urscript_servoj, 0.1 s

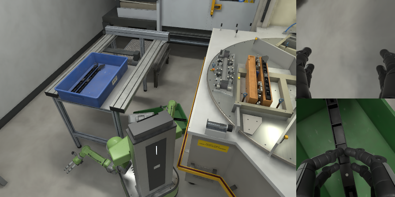R joints 40 18 44 41 70 -122 52, 563 -449 201, 33 33 -89, 72 -70 0, 0, tips 18 -10 143, 18 6 142, -18 18 146, -18 -20 146. L joints 35 -10 41 75 119 90 -117, 416 596 181, 6 70 -71, 60 -59 -54, 126, tips 18 74 147, 18 -74 147, -18 -74 147, -18 74 147. Torso joints 18. Camera -792 308 1918, 67 -30 -68, -44 -90 -4
servoj([0.6957, 0.3105, 0.7635, 0.7101, 1.2247, -2.1320, 0.9015]) # right
rq_move(255) # right
set_thumb([0.018, -0.010, 0.143]) # right
set_index([0.018, 0.006, 0.142]) # right
set_middle([-0.018, 0.018, 0.146]) # right
set_ring([-0.018, -0.020, 0.146]) # right
servoj([0.6066, -0.1817, 0.7155, 1.3087, 2.0817, 1.5777, -2.0339]) # left
rq_move(0) # left
set_thumb([0.018, 0.074, 0.147]) # left
set_index([0.018, -0.074, 0.147]) # left
set_middle([-0.018, -0.074, 0.147]) # left
set_ring([-0.018, 0.074, 0.147]) # left
set_torso([0.018])

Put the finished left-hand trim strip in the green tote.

servoj([0.6717, 0.3812, 0.7005, 0.6599, 1.2182, -2.1505, 0.8044]) # right
rq_move(254) # right
set_index([0.018, 0.005, 0.142]) # right
set_middle([-0.018, 0.004, 0.142]) # right
set_ring([-0.018, -0.007, 0.142]) # right
